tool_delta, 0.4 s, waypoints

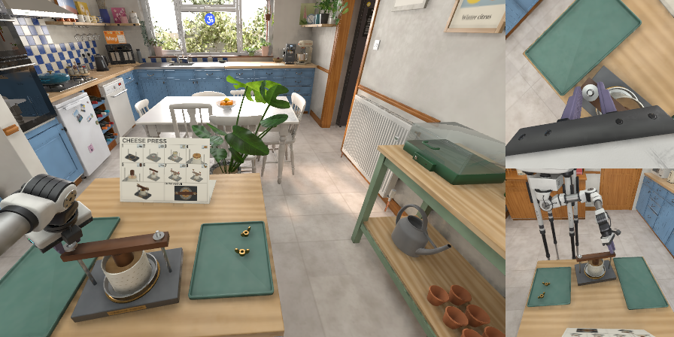R -481 473 385, -39 90 20, 45 -1 89, 28. Base. Camera 691, 0 53 85, 100 0 0

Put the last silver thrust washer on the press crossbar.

R496500508500500500473 B500500500
